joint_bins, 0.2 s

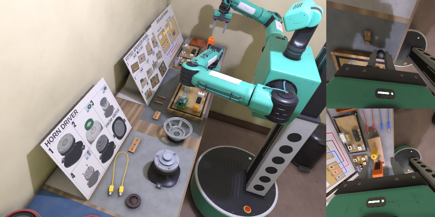R joints 122 92 -100 116 -81 110 -65, 404 -521 255, -1 0 -100, -100 -2 1, 58. L joints 85 -12 -99 92 84 -82 14, 384 -218 41, 1 0 -100, -100 2 -1, 23. Torso joints 559. Base. Camera 371 1124 950, 14 -73 -67, -95 -29 12

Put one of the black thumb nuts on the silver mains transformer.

128 128 128 128 128 128 128 134 137 130 139 132 137 119 135 32 128 128 128 128
